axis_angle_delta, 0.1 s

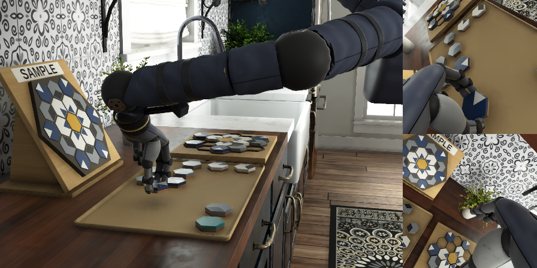R 439 35 1329, 0 0 -100, 100 0 0, 96, tips 15 -12 123, 21 106 124, 4 106 125, -13 107 122, -28 104 102. L 525 396 967, 0 0 -100, 2 100 0, 41, tips 15 -18 124, 24 -74 126, 6 -74 125, -10 -40 62, -21 -40 56. Camera 148 1341 1283, 28 -94 -21, -96 -28 0

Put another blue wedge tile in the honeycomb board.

right position: 0.0 0.0 0.0
left position: -0.1 -4.7 0.7; rotation: -0.01 0.00 1.00 4.9; gripper: 2.7; thumb: 0.1 -1.3 -0.2; index: 0.0 0.7 -0.1; middle: 0.0 0.7 -0.2; ring: 0.0 0.0 -0.3; little: 0.0 0.0 -0.1
